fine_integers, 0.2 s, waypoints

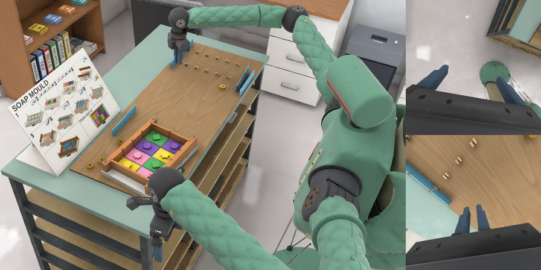R 813 -481 104, 0 0 -100, -80 60 0, 16. L 467 509 264, 0 0 -100, 0 -100 0, 110. Base. Camera 202 1159 1289, 20 -70 -68, -95 -32 5
81258,-48149,10399,-13968,28111,-3,1574,46680,50881,26373,31397,5,-35,11000,0,0,0

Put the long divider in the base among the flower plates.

82813,-54914,10342,-16737,26583,21,1574,46659,50828,26365,31409,6,-34,11000,4,-2,5
